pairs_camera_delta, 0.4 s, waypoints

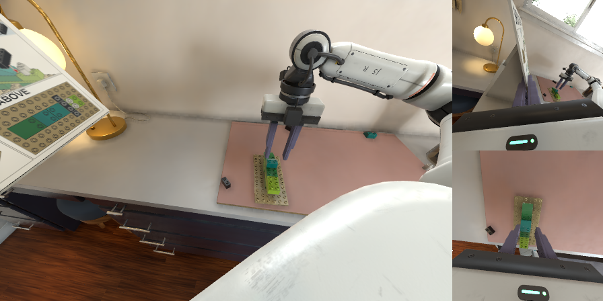R 149 10 454, -2 76 65, 99 11 -10, 41. L -408 63 15, 29 -50 81, 85 -25 -46, 3. Base. Camera 440, 0 -70 -71

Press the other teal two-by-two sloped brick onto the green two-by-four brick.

R: position x=+73 y=-27 z=+14 rotation rx=-3.3 ry=+19.0 rz=+21.3 grip=+13 | L: position x=+1 y=-1 z=-1 rotation rx=+0.7 ry=+0.1 rz=-0.1 grip=-3
